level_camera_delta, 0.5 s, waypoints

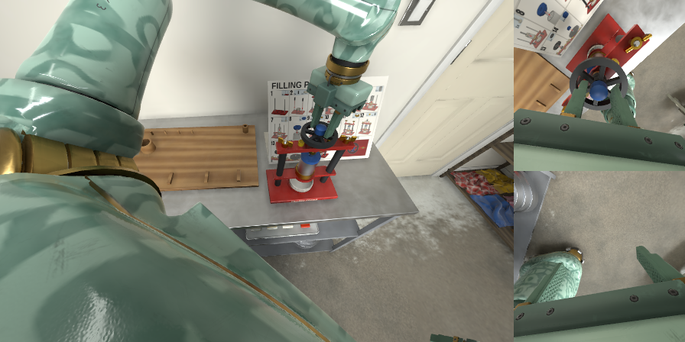R 526 636 -143, 0 100 0, 77 0 -64, 110. L 160 281 331, 0 100 -1, 56 -1 -83, 36. Base. Head 40 55. Camera 1357, 0 82 58, 100 0 0

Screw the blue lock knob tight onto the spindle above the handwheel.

R500500500 L500500500500540500481
